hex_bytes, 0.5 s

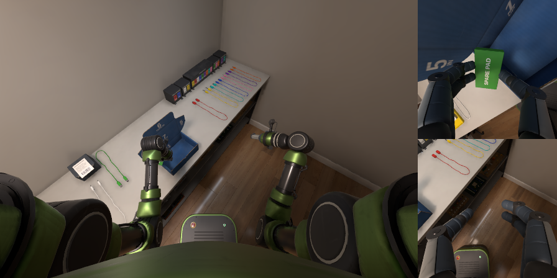R 270 645 428, 0 74 67, 100 -3 2, 50, tips 0 -34 146, 12 33 147, -12 33 146. L -286 807 371, -43 88 19, 89 45 -9, 39, tips 0 28 145, 12 -28 147, -12 -28 146. Base. Head 0 58. Camera 1739, 0 85 53, 100 0 0

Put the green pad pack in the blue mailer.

7FF8058018008008009A28008008008008008008008008008E8A7BA9B5685BC7C8CE0800800800800800800800800800800800800800800
